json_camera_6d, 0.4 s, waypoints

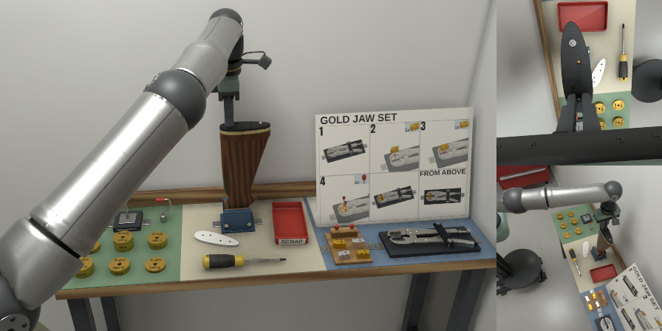R -46 -109 1182, 1 86 51, 8 51 -86, 8. Camera 821, -1 -86 -51
{"arm": {"position": [-0.046, -0.109, 1.182], "rotation": [0.997, -0.052, 0.061, 0.079, 0.510, -0.857], "gripper": 0.008}}

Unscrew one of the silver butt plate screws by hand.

{"arm": {"position": [-0.045, -0.109, 1.181], "rotation": [0.686, -0.380, 0.620, 0.727, 0.346, -0.593], "gripper": 0.023}}
